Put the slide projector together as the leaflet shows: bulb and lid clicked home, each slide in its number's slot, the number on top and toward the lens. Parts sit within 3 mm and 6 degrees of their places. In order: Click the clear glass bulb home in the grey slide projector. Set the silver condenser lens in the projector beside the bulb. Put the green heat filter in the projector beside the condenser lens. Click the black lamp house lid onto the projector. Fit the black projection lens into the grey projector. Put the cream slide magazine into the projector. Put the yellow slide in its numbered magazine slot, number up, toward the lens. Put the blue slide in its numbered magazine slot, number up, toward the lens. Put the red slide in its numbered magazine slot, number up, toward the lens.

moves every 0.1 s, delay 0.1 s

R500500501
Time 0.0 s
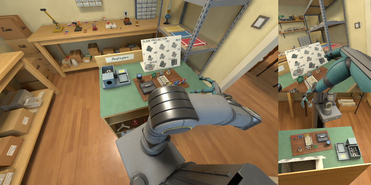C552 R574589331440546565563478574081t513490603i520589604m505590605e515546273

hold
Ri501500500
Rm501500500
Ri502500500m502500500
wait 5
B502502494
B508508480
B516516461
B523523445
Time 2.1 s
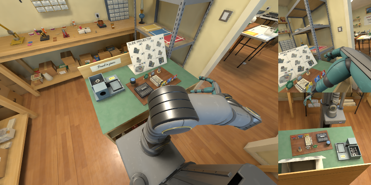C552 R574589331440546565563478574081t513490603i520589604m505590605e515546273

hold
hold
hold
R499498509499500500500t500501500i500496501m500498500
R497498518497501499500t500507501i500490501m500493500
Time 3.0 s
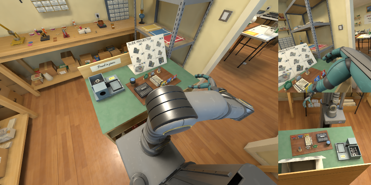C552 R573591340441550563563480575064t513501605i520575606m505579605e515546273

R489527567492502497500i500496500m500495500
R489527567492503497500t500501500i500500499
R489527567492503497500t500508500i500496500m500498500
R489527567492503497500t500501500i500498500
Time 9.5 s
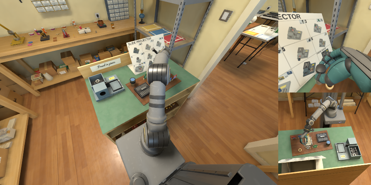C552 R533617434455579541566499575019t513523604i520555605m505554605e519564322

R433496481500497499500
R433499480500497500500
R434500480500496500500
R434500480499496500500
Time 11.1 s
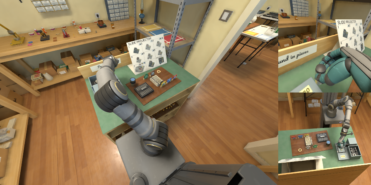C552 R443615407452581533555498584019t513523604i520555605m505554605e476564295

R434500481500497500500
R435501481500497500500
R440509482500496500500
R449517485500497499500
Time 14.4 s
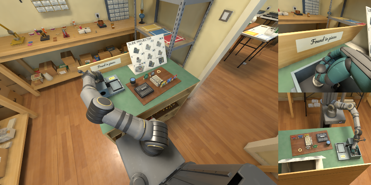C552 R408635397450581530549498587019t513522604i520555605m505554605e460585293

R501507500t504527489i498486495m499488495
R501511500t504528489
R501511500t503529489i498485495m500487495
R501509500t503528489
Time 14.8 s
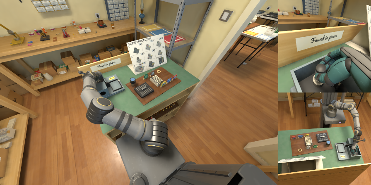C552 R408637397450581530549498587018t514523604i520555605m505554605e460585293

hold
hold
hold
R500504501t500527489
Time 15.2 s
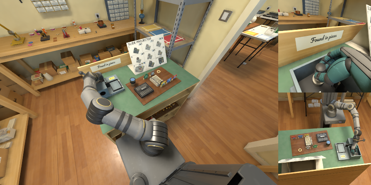C552 R407638397449581531549498587018t516524604i521555605m506554605e459586293

R499501501
R499498501
R500496501
hold
R501497501
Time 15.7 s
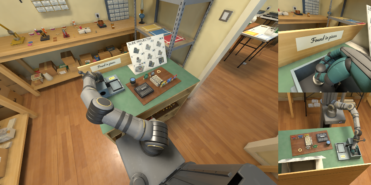C552 R407637396450581530549498587018t514524604i521555605m506554605e460585293

hold
hold
hold
R501498500
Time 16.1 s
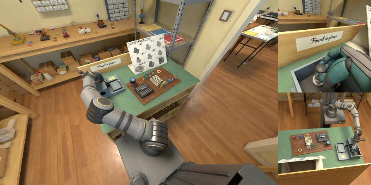C552 R408636396450581530549498587018t513523604i521555605m506554605e460585293

hold
R501499500
R501502501
R501503501
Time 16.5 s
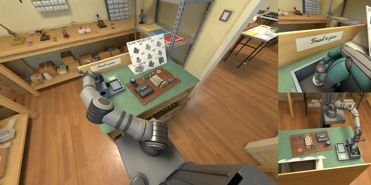C552 R408636396450581530549498587018t513524604i521555605m506554605e460585293

hold
hold
hold
R501503500
R500507500
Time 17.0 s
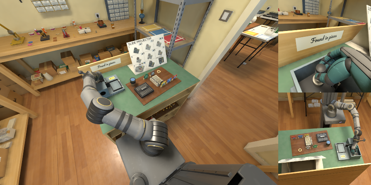C552 R408637396450581530549498587018t513523604i521555605m506554605e460585293

R500510500
R501513501
R500513501
R500512501
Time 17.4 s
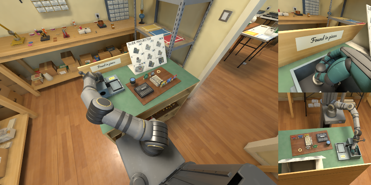C552 R407638397449580531549498587018t515524604i521555605m506554605e459586293

Rt501528488i497485495m499486494
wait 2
R500507501
R500503501
R500499501
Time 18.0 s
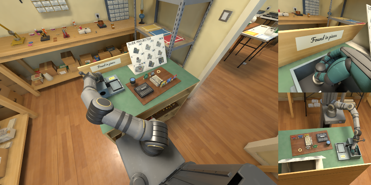C552 R407638397449580531549498587018t516524604i521555605m507555605e459586293

R500496501
R500496501
hold
hold
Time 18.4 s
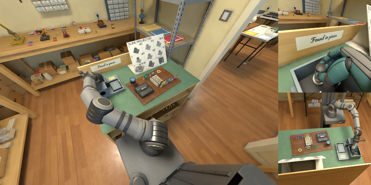C552 R408637396450581530549498587018t514524604i521555605m506555605e460585293

Rt502522492i498489496m499489495
Rt501508498i499496499m499496499
Rt500499500i500501500m500501500
Rt500499500i500501500
Rt500499500i500502500m501502500
Rt501499500i500502500m500502500
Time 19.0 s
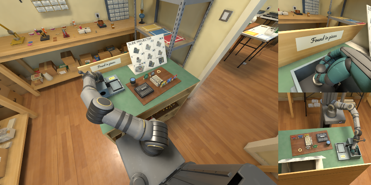C552 R408637396450581530549498587022t513521604i520557606m506556606e460585293

Rt501495500i500505500m500506500
Rt500492500i500507500m500509500
Rt499493500m500507500
Rt499496500m499503500
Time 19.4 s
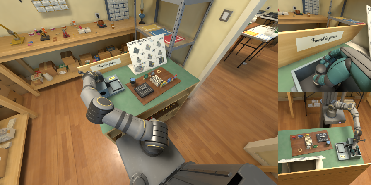C552 R407637396450581530549498587034t514516604i520563606m506563606e460585293

Rt499499500
hold
R502498500
R504492499
R508483497
R512474494
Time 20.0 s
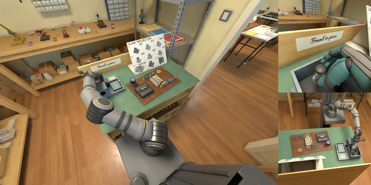C552 R408636396450581530549498587038t513514604i520565606m505565606e460585292

R515467492t500503500i500497500m500496500
R515467492t500505500i500494500m500494500
R513470493t500505500m500494500
R508481496t500505500i500495500m500495500
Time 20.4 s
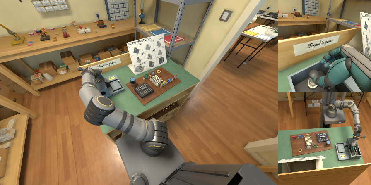C552 R412627394450581530549498587034t513516605i520562606m505562606e463577289

R504490499t500501500i500498500m500498500
Rt500508498i499495499m500495498
R501499501t500501500i500499500m500499500
Rt500504499i499497499m500497499
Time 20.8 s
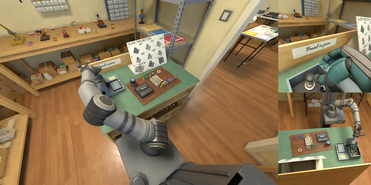C552 R414622393450581530549498587024t513520604i520557605m505557605e465574287

R502499500t500499501i500501501m500502501
R508495502499498498500i500501500
R518491506498495496500e510488505
R535492511497490492500
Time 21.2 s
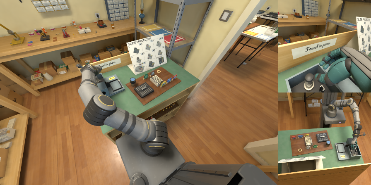C552 R415621393450582529548498587022t513522605i520556605m505557606e465574287

R550496516496485489500
R560500518495483486500
R564501520495481485500
R565501519495481484500
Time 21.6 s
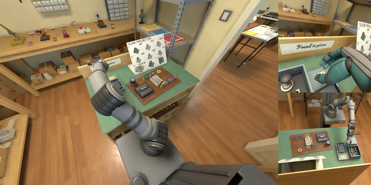C552 R431620397458589517533497594023t513522605i520557605m505557606e474565292

R565501519496481484500
R565501519497482484500
R564502519498482484500
R564502519499482484500
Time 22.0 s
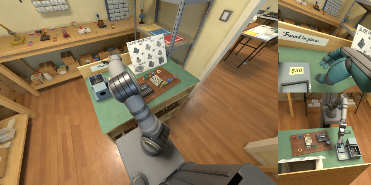C552 R454621403473596506511497599023t513522605i520557605m505557606e487559301

R564503518500481484500
R564503518501481484500
R564503518501481484500
R564502518502481484500
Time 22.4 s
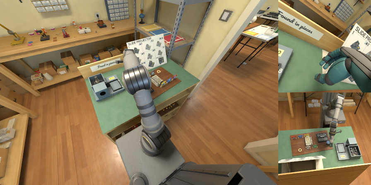C552 R476622409490600501489497599023t513522605i520557605m505557606e497557307

R564503517503482484500
R565503517504482484500
R564503516505482484500
R564503517506481485500
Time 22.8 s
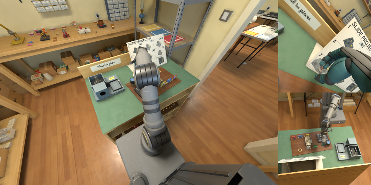C552 R498623415508600505467498595023t513522605i520557605m505557606e506558312

R563504516506481485500
R559507516506483486500e524508514
R553511514506485488500e521510513
R538519512504489491500e517511513
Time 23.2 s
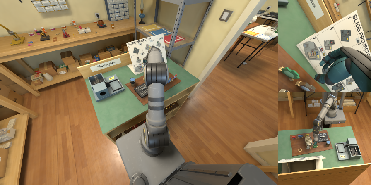C552 R519625421523596515448499585023t513522605i520557605m505557606e515560317

R524523509503493495500e513510511
R510519505e507507507
R503510502501499499500
hold
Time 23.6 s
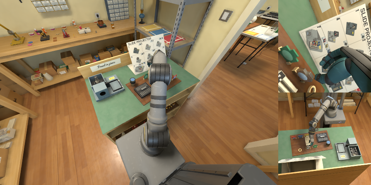C552 R528632424527594520441500581023t513522605i520557605m505557606e520564321

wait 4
R499500500
hold
hold
R502509501
R505517503
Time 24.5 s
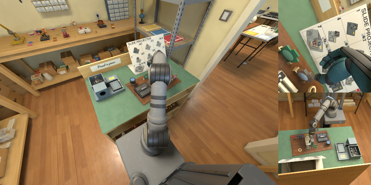C552 R527632424528594520441500581023t513522605i520557605m505557606e520564321

R507522504
R507521504
R506518504
R505517503
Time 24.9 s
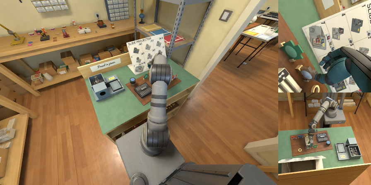C552 R529638425528594520441500581023t513522605i520557605m505557606e521566323

R504515504
R504514503
R503510502
hold
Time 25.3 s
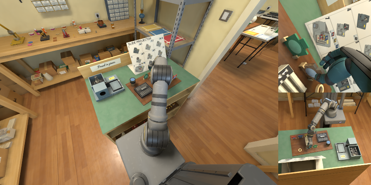C552 R531643426528594520441500581023t513522605i520557605m505557606e523569326

hold
Rt500504500i500498500m500496500
Rt500506500i500496500m500494500
Ri500496500
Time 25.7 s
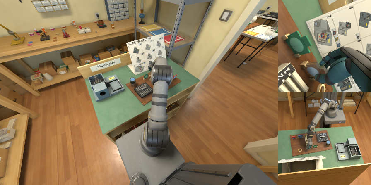C552 R531645426528594520441500581022t513522605i520556605m505557606e523569326

Rt500505500i500495500m500494500
Rt500505500i500495500m500494500
Rt500505500i500495500m500494500
Rt500505500i500495500m500494499
